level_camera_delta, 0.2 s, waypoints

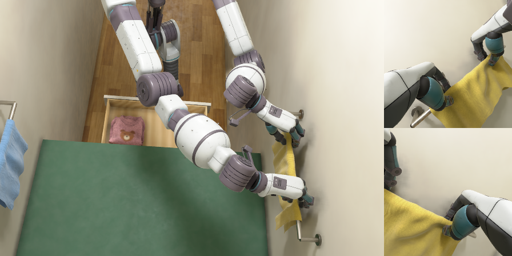R 451 1080 322, 52 84 -14, 82 -54 -20, 13, tips 21 41 154, 30 72 156, 6 78 155. L 451 1080 526, 48 85 -22, -78 53 33, 12, tips 23 -45 153, 30 -82 155, 5 -74 156. Base. Camera 2385, 10 88 46, 99 -11 0

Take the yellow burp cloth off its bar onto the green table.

R496496499500500500487t501514496i499489497m500494498 L496496500500500500488t500487496i500508498m501507497 B500500500
